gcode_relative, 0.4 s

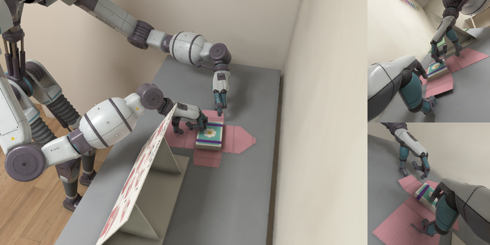R 715 -27 29, 14 5 -99, 93 34 15, 40, tips 22 17 145, 22 99 146, 8 54 93. L 792 121 30, 13 -39 -91, -31 86 -41, 39, tips 22 -17 145, 22 -99 146, 9 -54 93. Base. Camera 956 -832 886, -23 68 -69, 95 30 -2

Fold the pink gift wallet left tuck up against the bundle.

T1 G91 G1 X0.0 Y0.0 Z0.0 A0.0 B0.0 C0.0 S39.8
T2 G91 G1 X1.3 Y-5.8 Z4.1 A0.0 B0.0 C-0.5 S39.2
